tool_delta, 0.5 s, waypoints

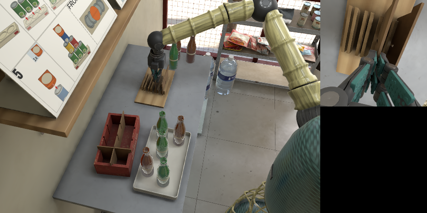R -15 1051 1058, 0 100 0, 97 0 -25, 3. Camera 1167, 0 77 63, 100 0 0

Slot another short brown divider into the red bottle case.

R461495434500500480497
